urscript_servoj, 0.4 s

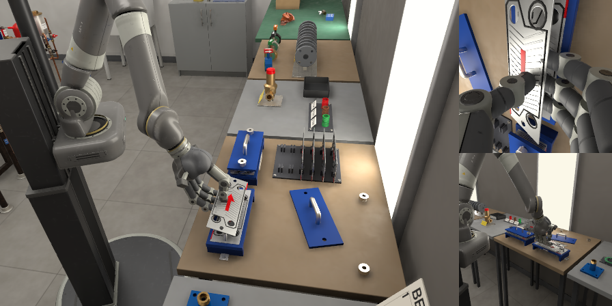R joints 6 23 -46 138 90 32 57, 422 -322 954, 46 -20 -86, -79 34 -50, 1, tips 0 -12 175, 30 13 179, 0 13 179, -30 13 178. Torso joints 784. Base. Camera 329 -1085 1647, 14 81 -58, 98 -21 -5
servoj([0.1030, 0.4054, -0.8105, 2.4012, 1.5789, 0.5662, 0.9902])
rq_move(253)
set_thumb([0.000, -0.012, 0.175])
set_index([0.030, 0.013, 0.179])
set_middle([0.000, 0.013, 0.179])
set_ring([-0.030, 0.013, 0.178])
set_torso([0.784])
set_base([0.000, 0.000, 0.0000])

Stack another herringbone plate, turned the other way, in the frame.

servoj([0.1082, 0.4463, -0.7932, 2.3796, 1.5943, 0.5768, 0.9911])
rq_move(255)
set_thumb([0.000, -0.007, 0.174])
set_index([0.030, 0.006, 0.176])
set_middle([0.000, 0.006, 0.176])
set_ring([-0.030, 0.007, 0.176])
set_base([0.000, 0.000, -0.0004])
